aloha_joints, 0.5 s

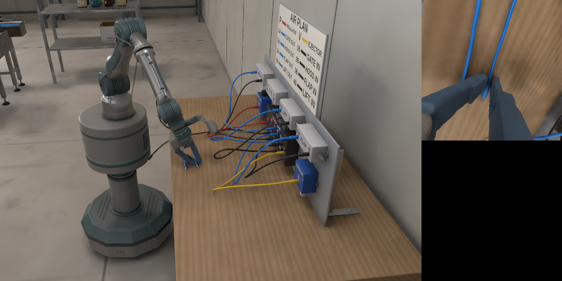R joints 57 37 96 33 41 0, 442 -470 813, 38 6 -92, 91 14 39, 11. Torso joints 50. Base. Camera 487 -1783 1663, 1 87 -50, 100 -1 -1
[0.992, 0.652, 1.682, 0.570, 0.714, 0.007, 0.12, 0.050, 0.000, 0.000, 0.000]

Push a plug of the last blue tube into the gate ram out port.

[0.992, 0.666, 1.685, 0.580, 0.700, -0.007, 0.12, 0.049, 0.000, 0.000, 0.000]
